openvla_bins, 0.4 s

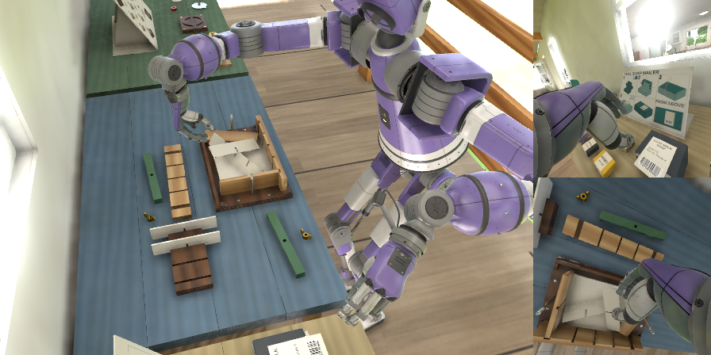R -174 -130 1321, 78 43 45, -62 51 60, 26, tips 15 26 124, 23 67 126, 6 68 125, -10 40 66. L 147 227 806, -52 74 42, 28 -32 90, 40, tips 15 -19 125, 23 -74 125, 6 -74 125, -10 -40 66. Base. Camera 946, 0 -73 -69

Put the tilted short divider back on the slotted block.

128 116 156 109 176 148 69 128 128 128 128 128 128 128 128 128 128 128 128 128 128 128 128 128 128 105 128 128 128 128 128 128 128 128 128 128 128 128 128 128 128
